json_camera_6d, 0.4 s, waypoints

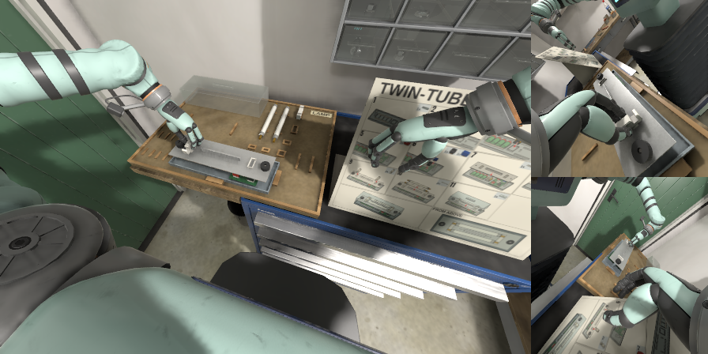R 227 -24 321, 2 55 83, -92 -32 24, 32, tips 12 17 104, 20 62 105, 5 62 105. L -208 -93 493, -3 55 83, -94 -30 17, 8, tips 13 -28 104, 20 -49 105, 5 -49 104. Base. Head 18 52. Camera 1403, -3 -55 -83
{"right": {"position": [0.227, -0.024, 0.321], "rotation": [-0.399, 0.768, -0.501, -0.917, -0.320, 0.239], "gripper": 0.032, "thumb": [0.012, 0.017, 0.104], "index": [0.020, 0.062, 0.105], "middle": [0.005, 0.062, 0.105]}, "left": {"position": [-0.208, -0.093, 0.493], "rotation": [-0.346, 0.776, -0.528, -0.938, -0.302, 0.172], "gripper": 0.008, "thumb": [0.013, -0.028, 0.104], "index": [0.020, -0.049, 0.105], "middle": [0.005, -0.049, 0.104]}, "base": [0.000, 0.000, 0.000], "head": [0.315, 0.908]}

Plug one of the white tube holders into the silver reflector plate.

{"right": {"position": [0.226, -0.026, 0.322], "rotation": [-0.399, 0.768, -0.501, -0.917, -0.321, 0.238], "gripper": 0.033, "thumb": [0.013, 0.017, 0.104], "index": [0.020, 0.062, 0.105], "middle": [0.005, 0.061, 0.105]}, "left": {"position": [-0.209, -0.094, 0.494], "rotation": [-0.346, 0.772, -0.532, -0.938, -0.302, 0.172], "gripper": 0.000, "thumb": [0.015, -0.049, 0.097], "index": [0.018, -0.040, 0.101], "middle": [0.004, -0.041, 0.102]}, "base": [0.000, 0.000, 0.000], "head": [0.314, 0.908]}
